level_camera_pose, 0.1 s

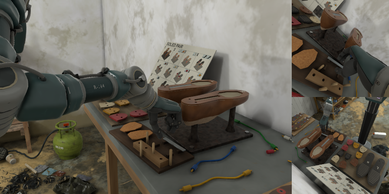R 58 334 673, 14 98 10, 78 -18 60, 28, tips 14 25 125, 23 68 125, 6 68 126, -9 40 66, -21 39 59. Base. Camera 1226, 0 32 95, 100 0 0
R514583418514598510578482560028t500500500i500500500m500500500r500500500l500500500 B500500500

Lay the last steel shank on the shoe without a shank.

R517589417514598510581483556027
